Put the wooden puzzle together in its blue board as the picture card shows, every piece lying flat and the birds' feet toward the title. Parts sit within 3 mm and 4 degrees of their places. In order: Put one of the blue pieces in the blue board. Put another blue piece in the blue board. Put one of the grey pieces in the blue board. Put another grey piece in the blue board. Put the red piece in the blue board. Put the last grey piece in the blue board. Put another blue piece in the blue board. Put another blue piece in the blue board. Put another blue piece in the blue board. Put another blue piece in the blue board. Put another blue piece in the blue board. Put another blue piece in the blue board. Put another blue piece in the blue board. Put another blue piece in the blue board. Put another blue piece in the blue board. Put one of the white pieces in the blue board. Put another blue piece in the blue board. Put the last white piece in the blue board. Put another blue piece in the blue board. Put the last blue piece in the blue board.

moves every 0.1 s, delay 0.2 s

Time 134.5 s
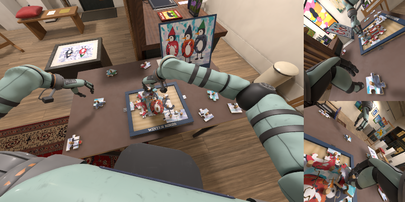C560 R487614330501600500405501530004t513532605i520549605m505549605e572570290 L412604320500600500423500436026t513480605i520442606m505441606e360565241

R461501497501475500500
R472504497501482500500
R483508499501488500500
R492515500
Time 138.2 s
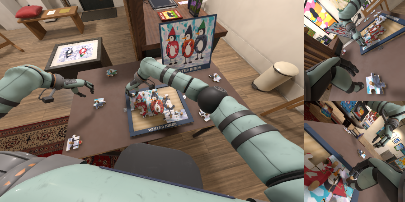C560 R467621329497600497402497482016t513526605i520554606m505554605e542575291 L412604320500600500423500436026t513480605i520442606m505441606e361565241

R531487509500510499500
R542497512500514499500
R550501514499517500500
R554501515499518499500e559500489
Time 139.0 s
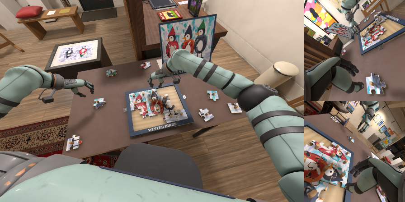C560 R502614339497600499402498521027t513520605i520559606m505559605e574571289 L412604320500600500423500436026t513480605i520442606m505441606e360566240

R555501516500518499500
R555501515500518499500
R554500515500519499500
R555500515500519499500
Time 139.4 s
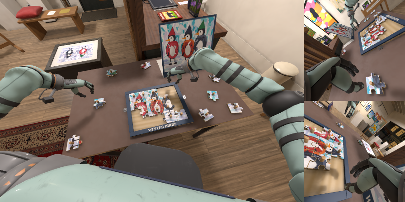C560 R527614347498600499413499548027t513520605i520559606m505559605e590570283 L411604320500600500423500436026t513480605i520442606m505441606e360566241

R555500515500518499500
R555501514500519498500
R554501514500519498500
R555500515500519499500
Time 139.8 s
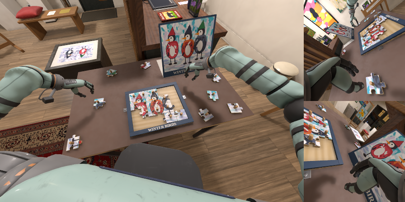C560 R553614354498600499430499571027t513520605i520559606m505559605e600567276 L411604320500600500423500436026t513480605i520442606m505441606e360566241

R555500515501518499500
R554500514501518499500
R549500513500517499500
R543501511500515499500
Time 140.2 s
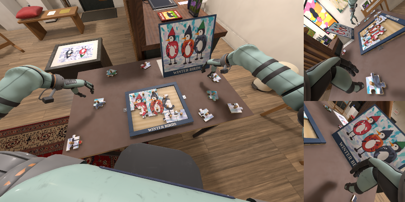C560 R578614361499600500453500588027t513520605i520559606m505559605e605565272 L411604321500600500423500436026t513480605i520442606m505441606e360566241

R531503508501511499500
R518505504501507499500
R507504501500504499500
R500501499500501499500
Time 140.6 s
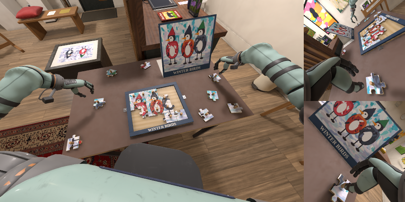C560 R596615366499600500472500596027t513520605i520559606m505559605e605564272 L411604320500600500423500436026t513480605i520442606m505441606e360566240

hold
hold
hold
hold
hold
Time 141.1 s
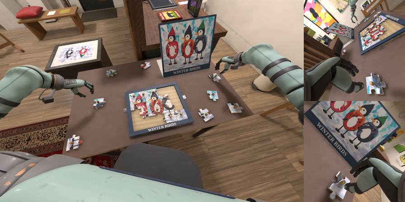C560 R597616366500600500474500597027t513520605i520559606m505559605e605564272 L411604320500600500423500436026t513480605i520442606m505441606e360566241

R497499497
hold
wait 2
R499514499
R499527499
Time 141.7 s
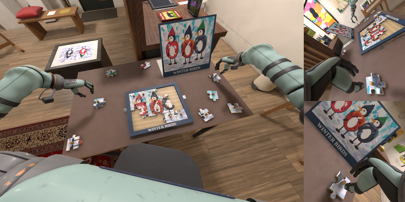C560 R597615366500600500474500596027t513520605i520559606m505559605e605564272 L411604320500600500423500436026t513480605i520442606m505441606e360566241

R498526499
R498518498
R498510497
hold
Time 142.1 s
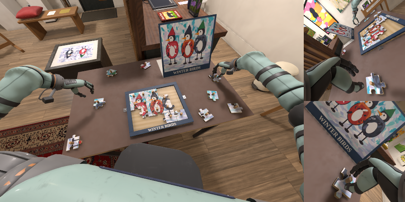C560 R597625366500600500474500596027t513520605i520559606m505559605e603569272 L411604320500600500423500436026t513480605i520442606m505441606e360566240

hold
hold
Rt500506499i500496499m500498500
Rt500508499i500494499m500495500
Ri500494500
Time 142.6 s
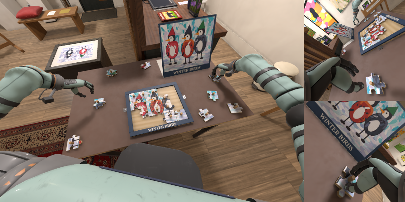C560 R597627366500600500474500597027t513520605i520559606m505559605e603570272 L411604320500600500423500436026t513480605i520442606m505441606e360566241

Rt500504500m500495500
Rt500503500i500496500m500495500
Rt500503500i500495500m500495500
Rt500504500i500495500m500495500
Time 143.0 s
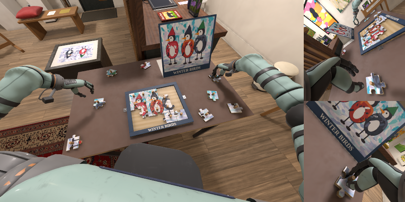C560 R597627366500600500474500596013t513527604i520553605m505553605e603570272 L411604320500600500423500436026t513480605i520442606m505441606e360566241

Rt500504500i500495500m500495500
Rt500499500i499494500m500497500
Rt500502499i499498499m500499499
Rt500508497i499498498m500498498
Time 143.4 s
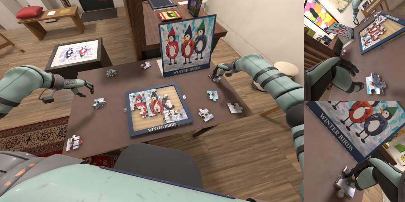C560 R597627366500600500474500597006t513529605i521548606m505548606e603570272 L411604320500600500423500436026t513480605i520442606m505441606e360566241

Rt501512496i499498498m500497498
Rt501507498i499498499m500498499
hold
Rm500497499
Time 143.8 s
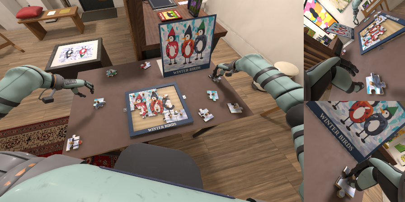C560 R597627366500600500474500597005t513531604i520547605m505548605e603570272 L411604320500600500423500436026t513480605i520442606m505441606e360566241

hold
hold
R498498498i500496499
R498496498t500506498
R498492499t500507498
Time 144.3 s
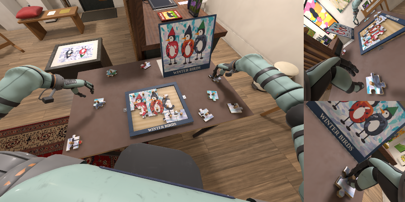C560 R597627366500600500474500597005t513530604i520548605m505548605e603570272 L411604320500600500423500436026t513480605i520442606m505441606e360566241

R497486498m500496498e506493498
R490479493
R482474486500501500500
R471478477t501508497
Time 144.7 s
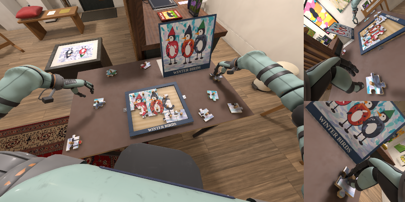C560 R597622365500600500474500597005t513531604i521547605m505548605e604567272 L411604320500600500423500436026t513480605i520442606m505441606e360565240

R460486469499501500500
R453493465499502500500
R449499463t501508498
R448502461499501501500
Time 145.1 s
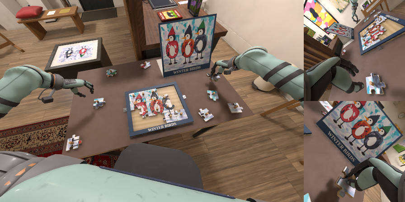C560 R583613355501600501476500597004t513531604i521547605m506548605e611561266 L411604320500600500423500436026t513480605i520442606m505441606e360566240

R448502461499501501500
R448501461499501500500
R447501461499502500500
R447501461
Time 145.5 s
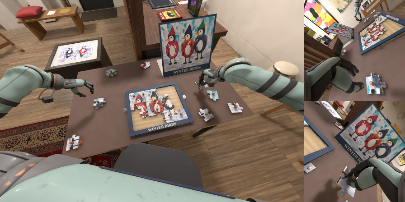C560 R562613339500600501478499598004t513531604i521547605m506548605e614562262 L411604320500600500423500436026t513480605i520442606m505441606e360566241

R449501462499501501500
R453501466
R459501470499501500500
R469504477
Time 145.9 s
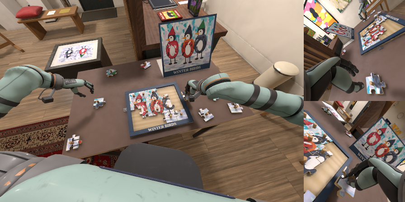C560 R540613322500600501481499598004t513531604i521547605m506548605e609567266 L411604320500600500423500436026t513480605i520442606m505441606e360566241

R479508485500501500500
R489514492
R496519496499500500500
R499513499
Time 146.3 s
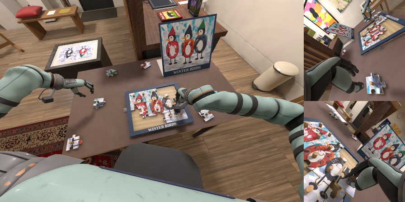C560 R528616313500600501482499598004t513531604i521547605m506548605e602573272 L412604320500600500423500436026t513480605i520442606m505441606e360565241

hold
R498501499
hold
hold
hold
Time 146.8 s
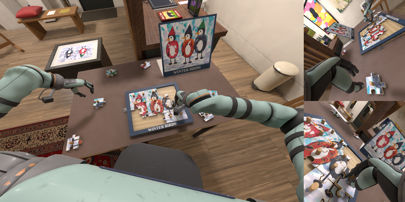C560 R528620313500600500482500598004t513531604i521547605m506548605e601576271 L411604320500600500423500436026t513480605i520442606m505441606e360565241

R499501500
hold
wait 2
R499502500502502500500
R499504501503503501500
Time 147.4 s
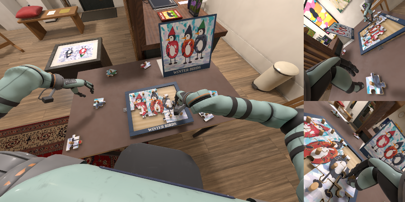C560 R528620313500600500482500598004t513531604i521547605m506548605e601576271 L411604320500600500423500436026t513480605i520442606m505441606e360565241

R499504500
R498504499
R498505499
R498505499
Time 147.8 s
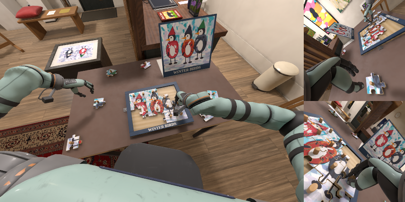C560 R529622314499600503484497599004t513531604i521547605m506548605e601578270 L411604320500600500423500436026t513480605i520442606m505441606e360566241

R498505499
R499505499
hold
hold
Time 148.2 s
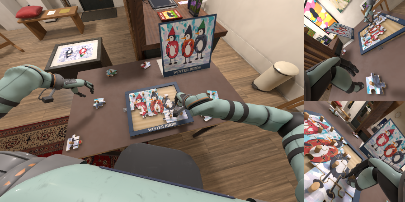C560 R529624313499600502484497599004t513531604i521547605m506548605e601579269 L411604320500600500423500436026t513480605i520442606m505441606e360565241

hold
Le502505506
Le506521506
Le510531506
R498501500 Le514535508
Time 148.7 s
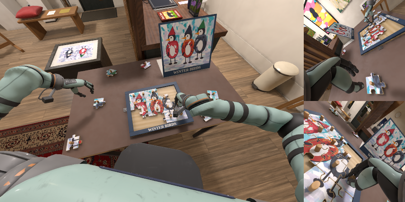C560 R529624313499600502484497599004t513531604i521547605m506548605e601579269 L411604320500600500423500436026t513480605i520442606m505441606e361568241

Le517535511
Le515528511
hold
hold
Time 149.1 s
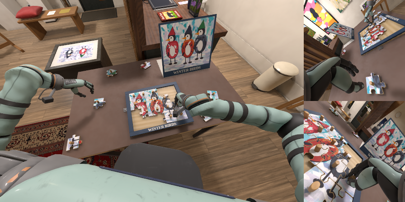C560 R529625314499600502484498599004t513531604i521547605m506548605e601580269 L411604320500600500423500436026t513480605i520442606m505441606e367584242

R498500499
hold
hold
Rt501503499i499498499m500498499
Rt500499500i500501500m500501500
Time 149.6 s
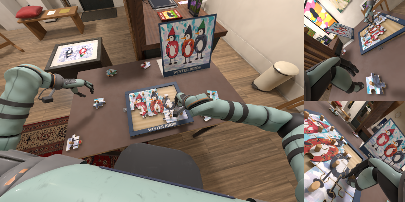C560 R529624313499600502484497599004t513531604i521547605m506548605e601579269 L411604320500600500423500436026t513480605i520442606m505441606e369588243

hold
Rt500499500i500502500m500502500
Rt500498500i500502500m500502500
R498499499t500497500i500503500m500504500
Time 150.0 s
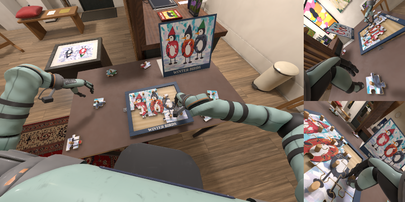C560 R529624313499600502484497599007t513529604i521548606m506549605e601579269 L411604320500600500423500436026t513480605i520442606m505441606e369588243

R498493499t500491500i500510500m500508500 L499509500500505500500
R499484499i500509500 L499520501500512500500
R503478500500499499500i499506500 L499525501500516500500e508510511
R509477500500498499500 L500525501500516500500e509510511
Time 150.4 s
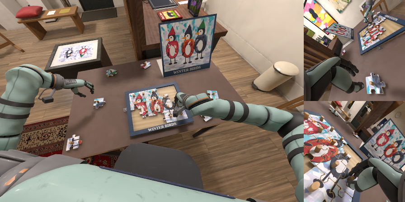C560 R529623313499600502484497599016t513526604i521553606m506554605e601579269 L411605321500600500421500438026t513480605i520442606m505441606e370588243

R520483499500495500500 L500518501500512500500
R532493498499492500500 L499508500
R540499497499490500500
R544500497499490500500
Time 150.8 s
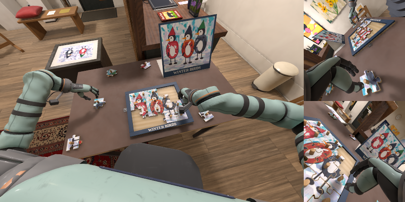C560 R534614313500600503480497598026t513520604i520559606m506559605e607571267 L412615321500600500410500457026t513480605i520442606m505441606e373593245

R546496498499489499500
R546488498499489499500
R543483499499490500500
R538482499500491500500
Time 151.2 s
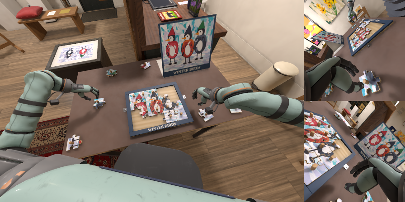C560 R554613313500600501465499594026t513520604i520559606m506559605e620560251 L412615321500600500409500458026t513480605i520442606m505441606e373593246

R529486499500492500500
R519491499499494500500
R509496499
R501499499
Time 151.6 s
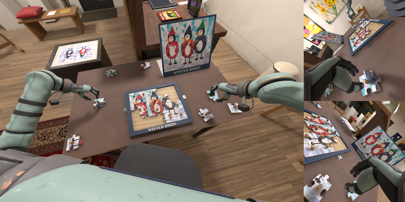C560 R572606313500600501452499588026t513520604i520559606m506559605e626545238 L412615321500600500409500458026t513480605i520442606m505441606e373593246

hold
R497501499
hold
L498510500
L498524500
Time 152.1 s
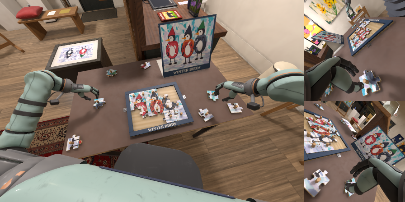C560 R575604312500600500450500587026t513520604i520559606m506559605e626543236 L412615321500600500409500458026t513480605i520442606m505441606e373593246

L499528500
L499523500
L498515500
hold
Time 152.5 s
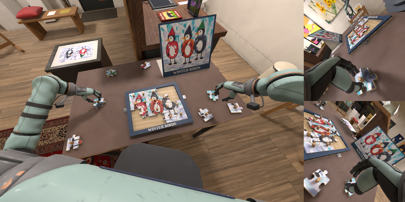C560 R575604312500600500450500587026t513520604i520559606m506559605e626543236 L412623321500600500409500458026t513480605i520442606m505441606e376597245

hold
Lt500499500i500502500m500501500
Lt500494500i500507500m500506500
hold
Lt500495500i500507500m500506500
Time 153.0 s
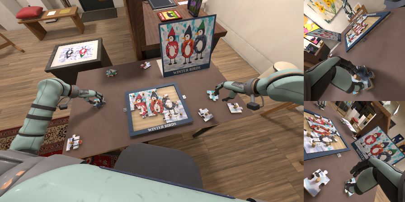C560 R575604312500600500450500587026t513520604i520559606m506559605e626543236 L412627322500600500409500458026t513480605i520442606m505441606e377599244

Lt500495500i500507500m500506500
Lt500495500i500507500m500506500
Lt500495499i500508499m500506499
Lt500496500m500506499
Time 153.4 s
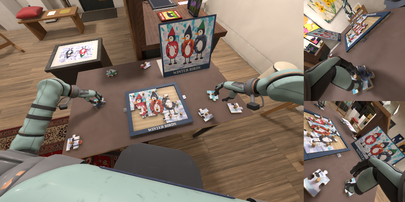C560 R575604312500600500450500587026t513520604i520559606m506559605e626543236 L412627322500600500409500458009t513473605i520452606m505450606e377599244

Lt500495499i499503499m500502499
Lt501491497i499503498m499503498
Lt501488496i499503498m499504497
Lt501490496i499504498
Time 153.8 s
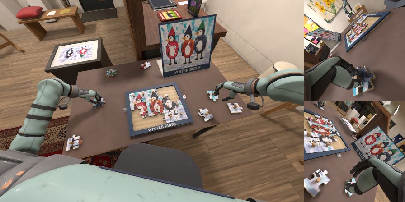C560 R575604312500600500450500587026t513520604i520559606m506559605e626543236 L412627322500600500409500458005t513472605i521456606m506453606e377599244

Lt501490497i498505499m500506498
hold
Lm500507497
hold
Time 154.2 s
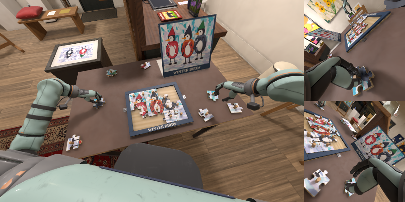C560 R575604312500600500450500587026t513520604i520559606m506559605e626543236 L412627322500600500409500458003t513470604i520456605m505452605e377599244

L499501500
L499500500e501502503
L498496500
L498490500
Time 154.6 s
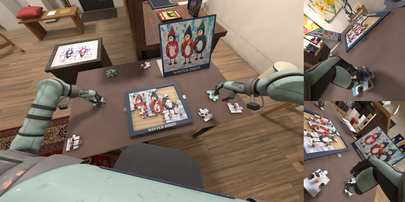C560 R575604312500600500450500587026t513520604i520559606m506559605e626543236 L412626322500600500409500458003t513470605i520456606m505453606e377599244

L504483500500502500500
L514477500500506499500
L527479501500511499500
L541485502500516500500e503493535
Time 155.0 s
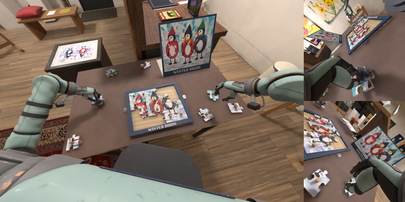C560 R575604312500600500450500587026t513520604i520559606m506559605e626543236 L414620322500600500408500460003t513470605i520456606m505453605e375596245

L551492503500520500500e512499543
L556498503500523499500e520501549
L559500502500524499500e527503552
L560500502500524499500e535504554
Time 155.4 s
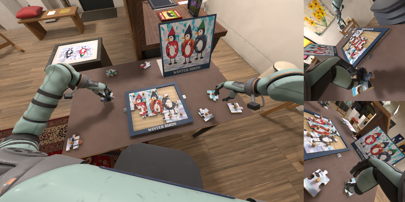C560 R575604312500600500450500587026t513520604i520559606m506559605e626543236 L433614323500600500401500485003t513470605i520456606m505453605e376593258

L560501503500524499500e542503553
L560501503500524499500e549501552
L561501502500524499500e555500549
L561501502501524499500e560497546
